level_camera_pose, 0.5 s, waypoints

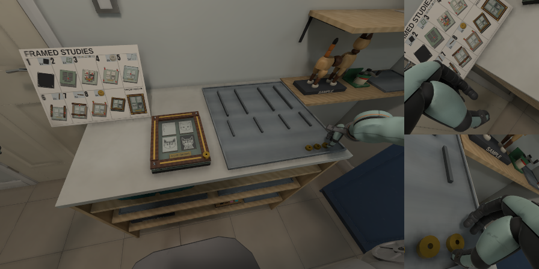R 522 476 379, 0 100 0, 56 0 83, 33, tips 13 17 104, 20 62 105, 5 62 105. L -509 336 200, 0 100 0, -5 0 -100, 11, tips 13 -23 104, 13 -56 105, 6 -36 62. Base. Head -12 42. Camera 514, 2 76 65, 100 -3 0
R631619345500600500556500583033t500500500i500500500m500500500 L373584300500600500495500400011t500500500i500500500m500500500 B500500500 E500500

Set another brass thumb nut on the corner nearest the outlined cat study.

R631624345500600500556500583033t500499500 L373584300500600500495500400010
